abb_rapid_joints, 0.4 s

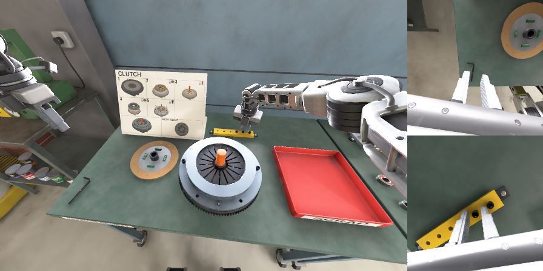R joints 89 16 -121 48 -78 61 60, 617 -198 36, 15 -8 -98, -47 -88 0, 22. L joints 76 72 -59 95 -93 108 1, 419 420 232, 0 0 -100, -34 -94 1, 22. Torso joints 464. Base. Head 0 45. Camera 121 0 489, 71 0 -71, 0 -100 0
T_ROB_R: MoveAbsJ [88.8,16.1,-121.3,48.1,-78.2,60.9,59.9], vmax, fine, tool0;
T_ROB_R: g_MoveTo 22.2;
T_ROB_L: MoveAbsJ [76.0,72.0,-58.6,94.7,-92.6,108.4,1.3], vmax, fine, tool0;
T_ROB_L: g_MoveTo 21.7;
Set_torso [463.9];
Set_base [0.0,0.0,0.0];
Set_head [0.1,45.0];

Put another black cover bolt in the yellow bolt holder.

T_ROB_R: MoveAbsJ [94.6,18.8,-121.0,57.5,-79.0,63.0,61.3], vmax, fine, tool0;
T_ROB_L: MoveAbsJ [76.0,72.1,-58.6,94.7,-92.6,108.4,1.3], vmax, fine, tool0;
